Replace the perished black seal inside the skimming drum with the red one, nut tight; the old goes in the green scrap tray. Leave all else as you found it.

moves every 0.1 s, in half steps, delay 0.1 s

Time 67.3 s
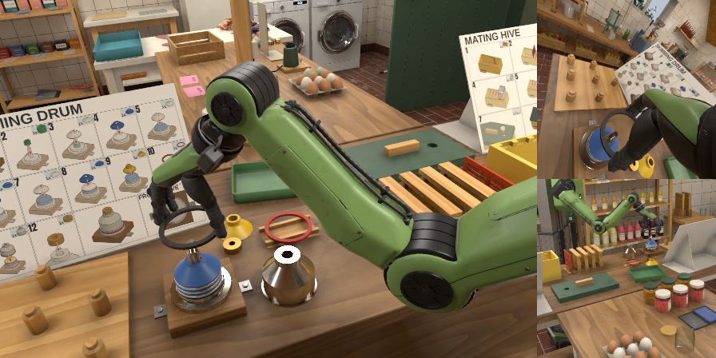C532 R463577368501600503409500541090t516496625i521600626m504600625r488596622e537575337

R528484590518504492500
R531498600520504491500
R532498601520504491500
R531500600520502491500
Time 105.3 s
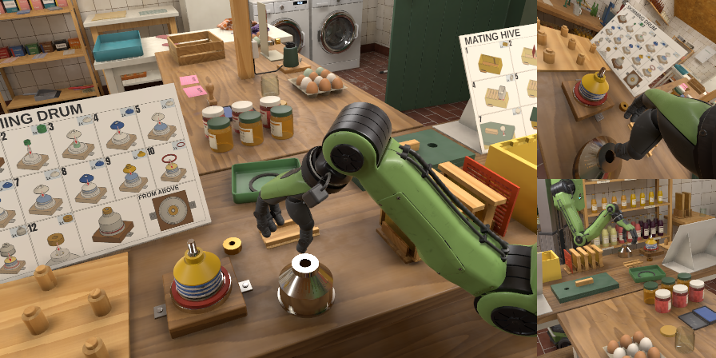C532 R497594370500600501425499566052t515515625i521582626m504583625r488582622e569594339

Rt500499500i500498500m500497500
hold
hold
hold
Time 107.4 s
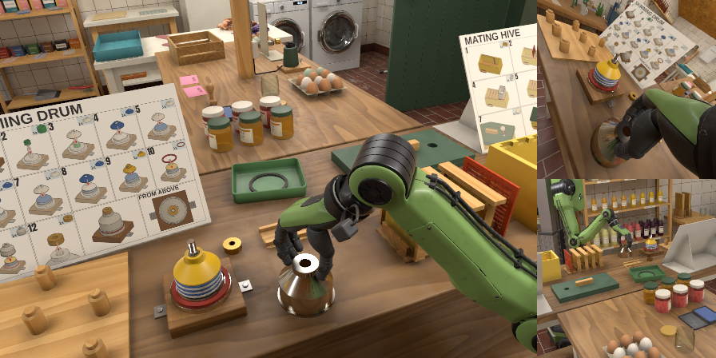C532 R504603363500600500423500563042t515518625i521574626m504575625r488576622e579599333

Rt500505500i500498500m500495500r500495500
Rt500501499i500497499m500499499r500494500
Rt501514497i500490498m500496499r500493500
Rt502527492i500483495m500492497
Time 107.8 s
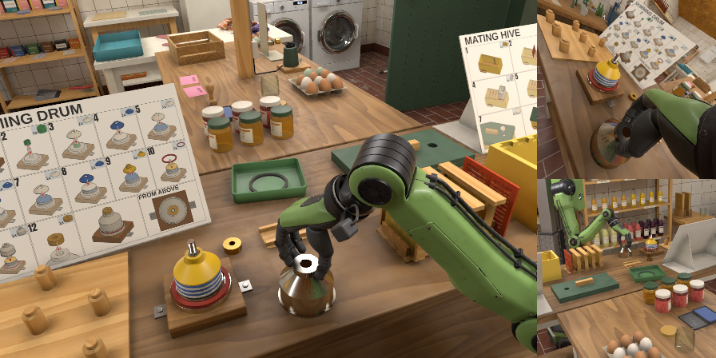C532 R504603364500600500423500563037t515519625i521571626m504572625r488569622e579599333

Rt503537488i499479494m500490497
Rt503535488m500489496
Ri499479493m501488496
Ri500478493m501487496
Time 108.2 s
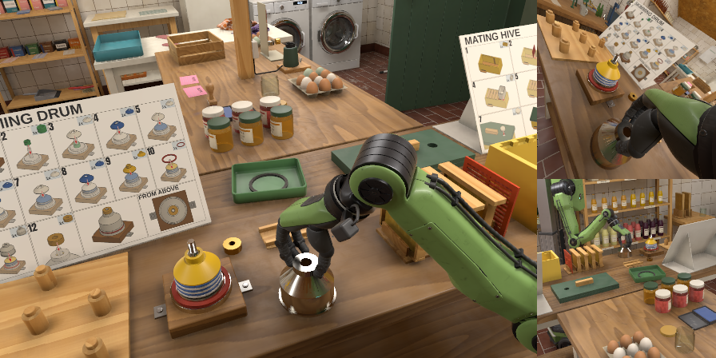C532 R504603363500600500423500563034t515522624i521570626m503572625r488565622e579599333

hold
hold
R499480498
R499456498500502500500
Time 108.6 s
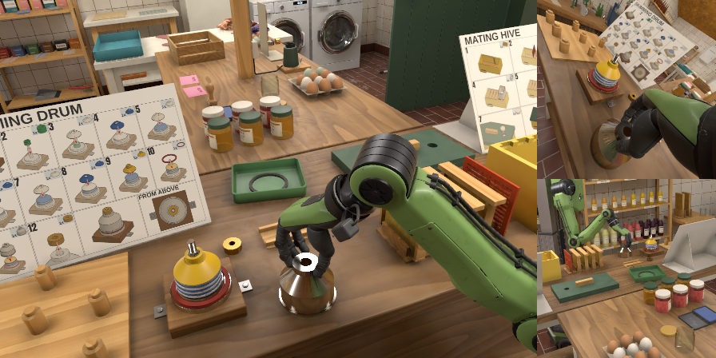C532 R504600363500600500423500564033t514523624i523569626m503572625r488565622e578599333

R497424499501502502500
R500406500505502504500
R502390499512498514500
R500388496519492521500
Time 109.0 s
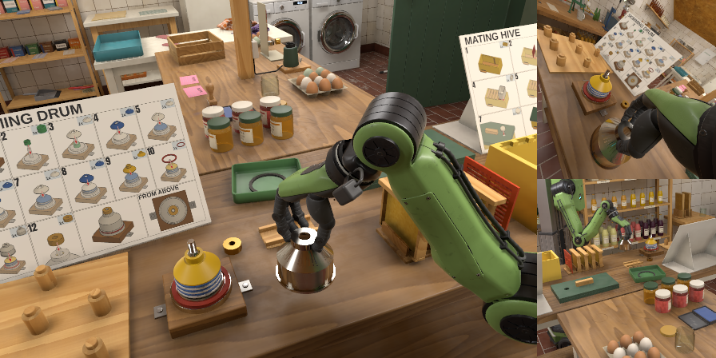C532 R503584364495600504423494564033t514523624i523569626m503572625r488565622e569595338

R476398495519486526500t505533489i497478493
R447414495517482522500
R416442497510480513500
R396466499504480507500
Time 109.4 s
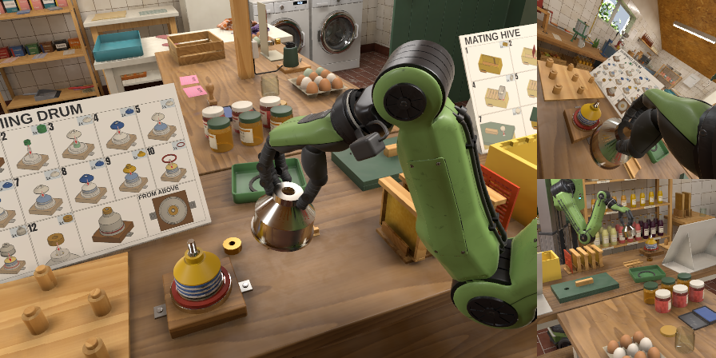C532 R491566363479597513418475551033t515523624i521570626m503572625r488565622e557589339

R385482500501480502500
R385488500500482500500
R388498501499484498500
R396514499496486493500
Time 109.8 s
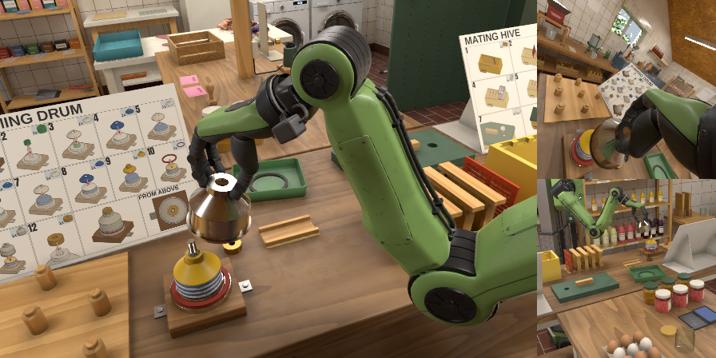C532 R471564363478597510412476542033t515523624i521570626m503572625r488565622e543581335

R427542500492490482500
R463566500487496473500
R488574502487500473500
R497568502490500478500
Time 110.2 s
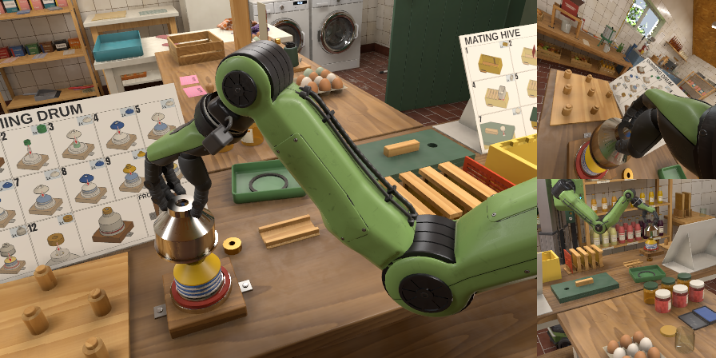C532 R461575363494600502408494539033t515523624i521570626m503572625r488565622e537576334

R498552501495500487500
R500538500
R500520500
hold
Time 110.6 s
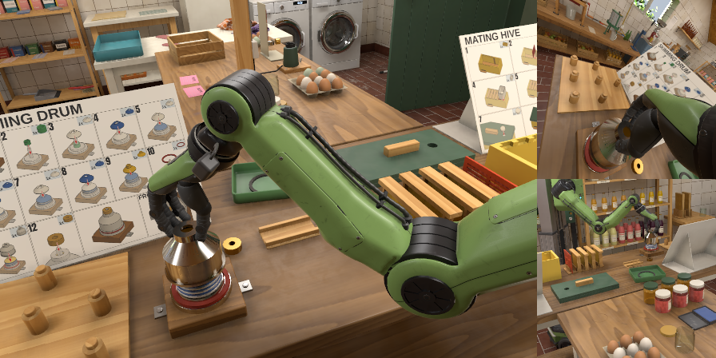C532 R461584363500600500408500539033t515523624i521570626m503572625r488565622e538578334

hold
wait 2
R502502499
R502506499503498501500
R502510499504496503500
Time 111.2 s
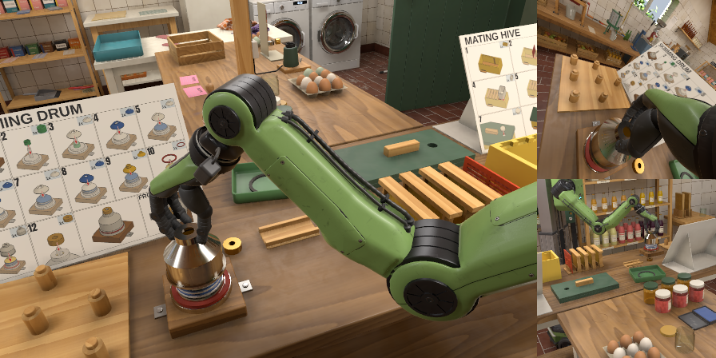C532 R461585363500600500408500539033t515523624i521570626m503572625r488565622e539578333

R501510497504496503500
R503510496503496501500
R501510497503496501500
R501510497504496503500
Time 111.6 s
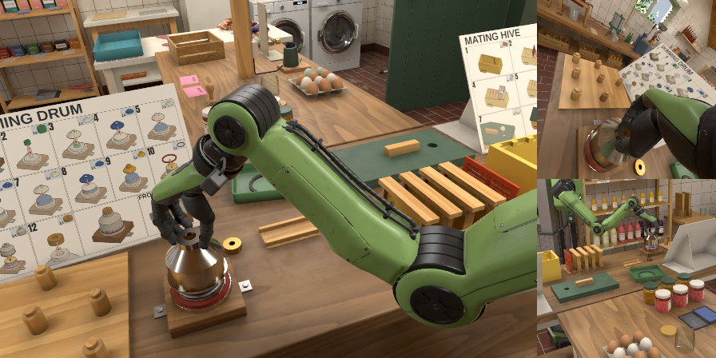C532 R461587363499600503407498536033t515523624i521570626m503572625r488565622e540580332

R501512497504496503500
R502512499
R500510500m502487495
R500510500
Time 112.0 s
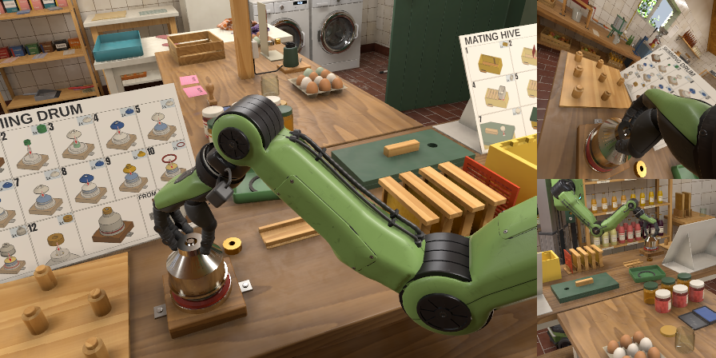C532 R461589363497600504406496534033t515523624i521570626m503572625r488565622e542582331

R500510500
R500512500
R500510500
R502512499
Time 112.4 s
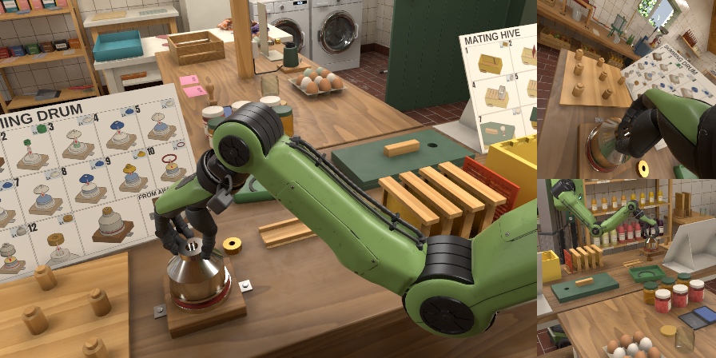C532 R461592363498600504406496534033t516523624i521570626m504572625r488565622e543583331

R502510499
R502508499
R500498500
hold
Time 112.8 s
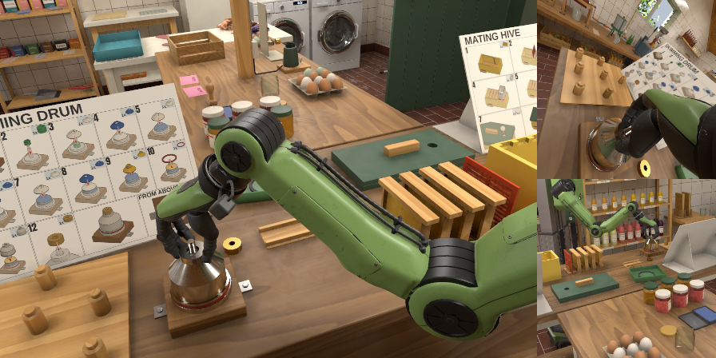C532 R461593363498600504406496534033t516523624i521570626m504572625r488565622e543583331

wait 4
R500500500t502526493i499483495m501490497
Rt500509498i499494499m500497499
Rt500499500i500501500m500501500r500501500
Rt500498500i500502500m500502500r500503500
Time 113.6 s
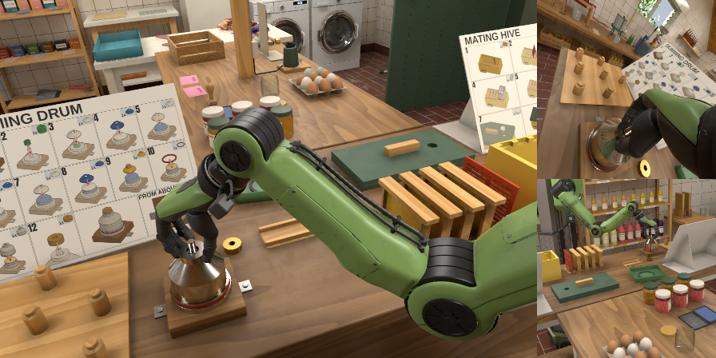C532 R461593363498600504406496534036t515521624i521571626m504573625r488565622e543583331

Rt500497500i500503500m500503500r500504500
Rt500497500i500504500m500504500r500505500
Rt500489500i500511500m500511500r500513500
Rt500491500m500508500r500513500
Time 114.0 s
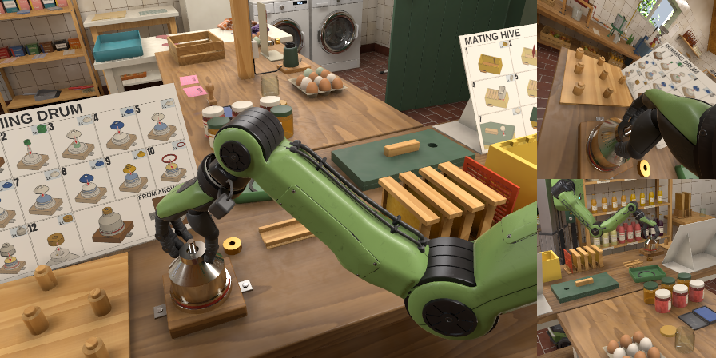C532 R461593363497600504406496534048t515516624i521577626m504579626r488573622e543583331

Rt500495500m500504500r500511500
hold
hold
hold
R500474500i500499500
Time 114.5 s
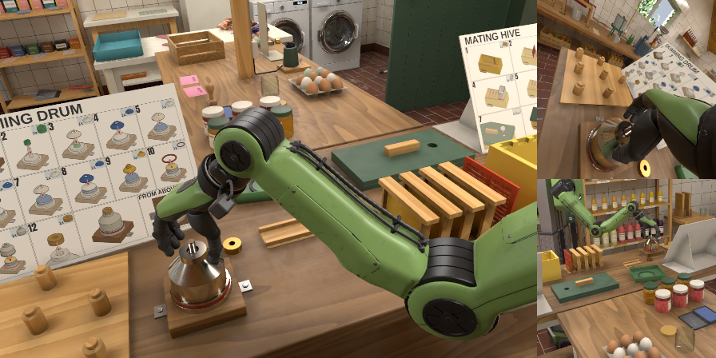C532 R461593363498600504406496534058t515510624i521583626m504583625r488584622e543583331

R501448502
R503430514500506500500
R510434531499514498500
R518458556496522497500
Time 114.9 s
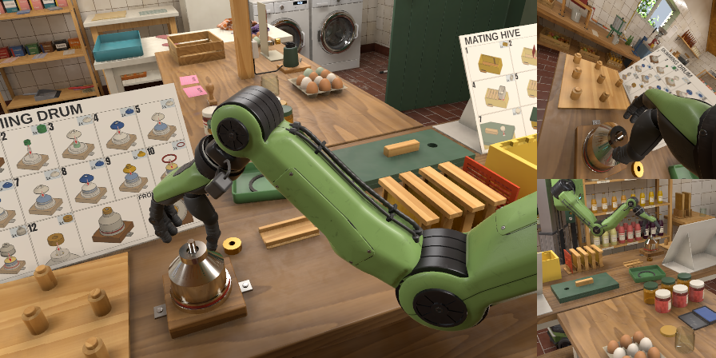C532 R462583365498600504407496537057t515510624i521583626m504583626r488584622e539578335

R524488576496530497500
R527510588496534497500
R527518588497534499500
R526538582497532499500
